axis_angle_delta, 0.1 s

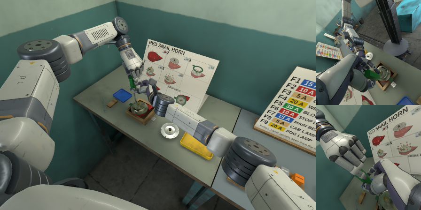R 580 363 165, -5 95 -31, 100 6 0, 11, tips 15 28 124, 15 64 126, 6 45 62, -10 42 56, -22 42 51. L 580 366 207, 0 0 -100, 48 88 0, 24, tips 15 -20 124, 15 -74 126, 6 -43 74, -10 -40 66, -22 -39 59. Base. Head 24 48. Camera 122 32 647, 61 27 -74, 41 -91 0

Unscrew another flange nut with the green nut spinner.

right position: 0.0 0.0 0.0; gripper: 0.0; thumb: 0.0 0.4 -0.1; index: 0.1 -0.5 -0.1; middle: 0.0 0.0 0.0; ring: 0.0 0.0 0.0; little: 0.1 0.0 0.0
left position: 0.0 0.0 0.0; rotation: 0.96 -0.14 0.24 0.1; gripper: 1.7; thumb: 0.0 -0.4 0.0; index: 0.0 0.6 0.0; middle: 0.0 0.0 0.0; ring: 0.0 0.0 0.0; little: 0.0 0.0 0.0
base: 0.0 0.0 0.0
head: -0.1 0.0
